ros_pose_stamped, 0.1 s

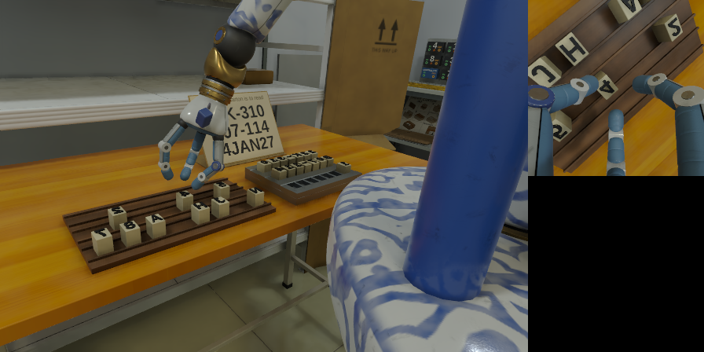R 325 418 77, -22 34 -91, 47 86 20, 41, tips 0 -29 146, 25 14 147, -25 14 147. Base. Camera -266 293 315, 93 -3 -37, -2 -100 5
pose: {position: {x: 0.3249, y: 0.4184, z: 0.0768}, orientation: {x: -0.226, y: -0.952, z: -0.141, w: 0.151}}
gripper: {position: 0.0414}
thumb: {thumb_x: 0.0000, thumb_y: -0.0292, thumb_z: 0.1463}
index: {index_x: 0.0245, index_y: 0.0141, index_z: 0.1466}
middle: {middle_x: -0.0248, middle_y: 0.0144, middle_z: 0.1466}
base: {forward: 0.0000, left: 0.0000, turn_left: 0.000}

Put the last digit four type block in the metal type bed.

pose: {position: {x: 0.3231, y: 0.4211, z: 0.0725}, orientation: {x: -0.226, y: -0.951, z: -0.144, w: 0.151}}
gripper: {position: 0.0413}
thumb: {thumb_x: 0.0000, thumb_y: -0.0293, thumb_z: 0.1463}
index: {index_x: 0.0240, index_y: 0.0142, index_z: 0.1465}
middle: {middle_x: -0.0247, middle_y: 0.0142, middle_z: 0.1466}
